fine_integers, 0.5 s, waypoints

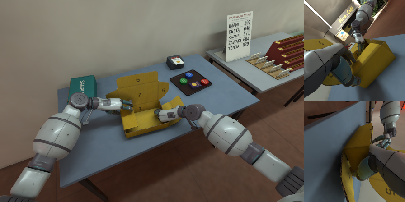R 688 -176 25, 78 8 -62, -11 99 -2, 0, tips 18 48 152, 25 65 153, 6 65 153. L 691 53 85, 31 -41 -86, 9 91 -41, 61, tips 21 -16 153, 30 -98 154, 6 -97 154. Base. Head -10 47. Camera 129 -12 750, 67 -12 -73, -17 -98 0
68829,-17555,2473,-1315,22326,423,0,1806,4798,15223,2533,6457,15264,634,6544,15346,69100,5278,8513,267,27465,-6048,6090,2114,-1643,15328,2993,-9804,15428,585,-9743,15427,0,0,0,-1753,8208

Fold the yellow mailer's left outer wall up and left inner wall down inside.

68943,-17678,1874,-1474,23320,429,0,2629,8273,13615,2923,4488,14309,687,5430,14796,68371,5144,7055,-760,27017,-4282,6093,2118,-1713,15326,3005,-9878,15428,581,-9787,15427,-3,31,5,-1751,8212
